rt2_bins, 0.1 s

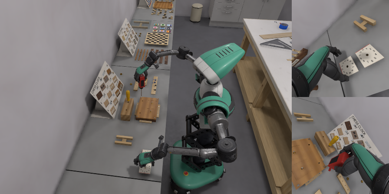R 538 -157 1096, 1 -1 -100, 87 50 1, 36, tips 15 21 124, 21 71 125, 4 72 125, -12 70 122, -28 68 109. L 424 476 944, 0 0 -100, -100 0 0, 84, tips 15 3 125, 24 -96 125, 6 -96 125, -10 -40 66, -21 -39 60. Base. Camera 334 1166 2155, 9 -73 -68, -99 -13 1

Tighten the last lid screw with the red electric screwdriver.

0 129 129 126 128 129 128 200 128 128 128 128 128 128 128 128 128 128 128 128 128 128 128 128 128 128 128 128 128 34 128 128 128 128 128 128 128 128 128 128 128 128 128 128 128 128 128 128
